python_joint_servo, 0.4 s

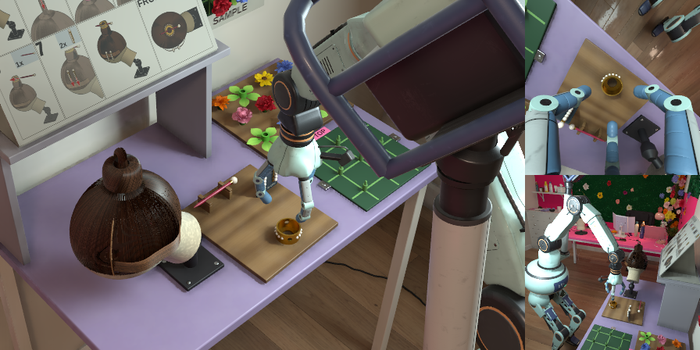R joints 2 28 102 1 40 -110, 475 -15 106, -1 0 -100, -31 95 1, 70, tips 0 -43 146, 37 21 146, -37 21 147. Torso joints 206. Base. Camera -351 687 1158, 58 -45 -68, -57 -82 5
arm.servo_j([0.031, 0.495, 1.772, 0.013, 0.704, -1.922])
arm.gripper.move(0.070)
arm.move_thumb(0.000, -0.043, 0.146)
arm.move_index(0.037, 0.021, 0.146)
arm.move_middle(-0.037, 0.021, 0.147)
torso.move(0.206)
base.move(0.000, 0.000, 0.000)

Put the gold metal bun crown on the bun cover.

arm.servo_j([0.034, 0.503, 1.773, 0.016, 0.693, -1.935])
arm.gripper.move(0.071)
arm.move_middle(-0.038, 0.022, 0.147)
